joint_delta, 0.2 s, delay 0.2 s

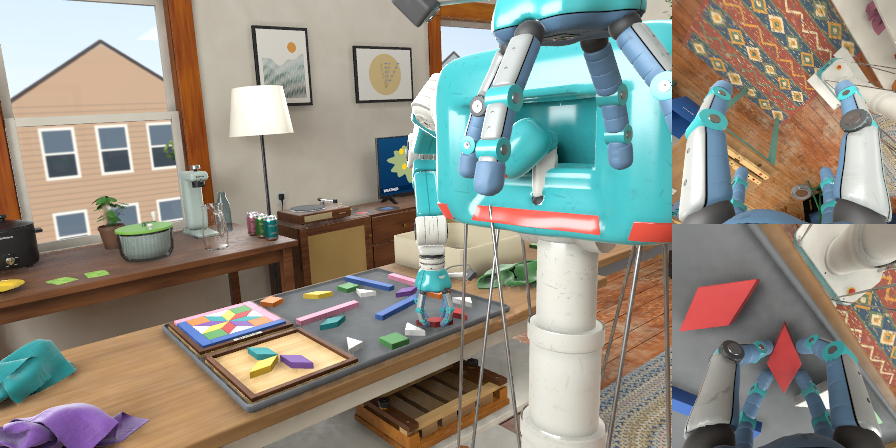R joints -53 57 -34 134 6 -60 45, -55 -341 21, 0 0 -100, 100 3 0, 37, tips 0 -25 123, 26 0 124, 0 26 124, -26 0 124. L joints 86 55 -62 75 -85 105 -52, 497 292 448, 1 1 -100, -1 -100 -1, 126, tips 0 73 123, 73 0 123, 0 -73 123, -73 0 123. Torso joints 589. Base. Camera 804 466 479, -58 -79 -18, -80 60 -7

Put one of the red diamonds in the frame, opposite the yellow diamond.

R501500498499495501508482t500506499i492500498m500491498r507500498 L499499500500499499500500
